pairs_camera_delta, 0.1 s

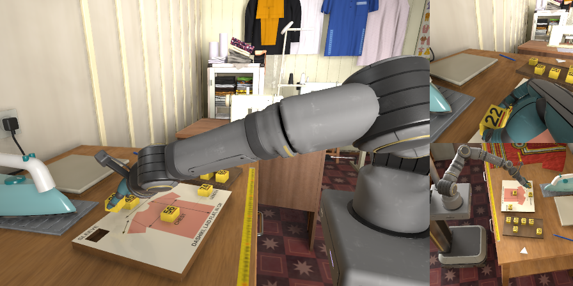R -214 122 550, -70 65 30, 13 -29 95, 20, tips 12 17 105, 13 61 105, 6 37 56. Base. Camera 347, 0 -96 -29

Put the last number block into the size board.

position x=-16 y=+17 z=-42 rotation rx=+0.2 ry=+9.4 rz=+3.4 grip=-15 thumb thumb_x=+1 thumb_y=+6 thumb_z=-1 index index_x=+1 index_y=-6 index_z=-1 | base forward=+0 left=+0 turn_left=+0.0
